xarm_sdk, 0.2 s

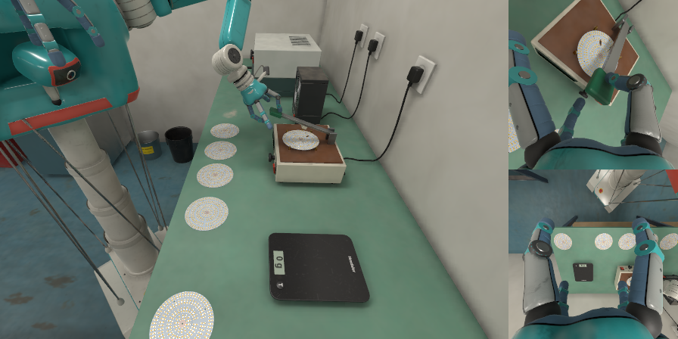R 354 8 466, 0 0 -100, 0 100 0, 126, tips 0 -73 123, 72 0 123, 0 72 123, -72 0 123. L 374 501 192, 45 44 -78, 54 55 63, 45, tips 0 31 123, 96 0 108, 0 -27 123, -96 0 109. Camera 846 -36 559, -54 53 -65, 69 72 1
right.set_servo_cartesian([354.4, 8.1, 465.9, -180.0, -0.1, -180.0])
right.set_gripper_position(850)
right.move_thumb(0.0, -72.5, 123.2)
right.move_index(72.4, 0.0, 123.3)
right.move_middle(0.0, 72.4, 123.3)
right.move_ring(-72.4, 0.0, 123.3)
left.set_servo_cartesian([373.6, 501.3, 191.8, 140.9, 0.5, 135.2])
left.set_gripper_position(304)
left.move_thumb(0.0, 31.1, 123.4)
left.move_index(95.9, 0.0, 108.3)
left.move_middle(0.0, -27.5, 123.1)
left.move_ring(-96.0, 0.0, 108.8)

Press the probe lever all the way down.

right.set_servo_cartesian([354.7, 8.1, 465.8, -180.0, -0.1, -180.0])
left.set_servo_cartesian([365.5, 492.8, 155.7, 140.4, 0.6, 135.1])
left.set_gripper_position(199)
left.move_thumb(0.0, 22.5, 121.4)
left.move_index(96.0, 0.0, 108.2)
left.move_middle(0.0, -27.4, 123.1)
left.move_ring(-96.1, 0.0, 108.9)
